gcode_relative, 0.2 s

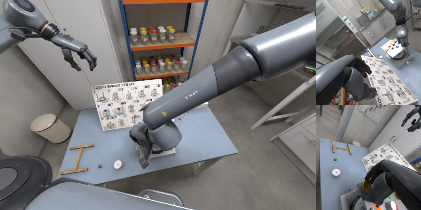R 317 126 198, 2 5 -100, 49 87 5, 28, tips 17 24 123, 25 69 124, 6 69 124, -13 40 66. L 523 421 412, 0 0 -100, -34 94 0, 40, tips 16 -18 123, 26 -75 125, 6 -75 125, -13 -40 67. Base. Head 10 48. Camera 128 14 671, 66 12 -74, 18 -98 0

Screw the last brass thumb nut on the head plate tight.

T1 G91 G1 X-0.3 Y0.9 Z-0.3 A0.0 B0.0 C0.0 S20.8
T1 M100 (thumb) 0.1 2.8 0.0
T1 M100 (index) -0.3 -3.9 0.0
T1 M100 (middle) 0.0 -4.1 0.0
T2 G91 G1 X0.0 Y0.0 Z0.0 A0.0 B0.0 C0.0 S40.3
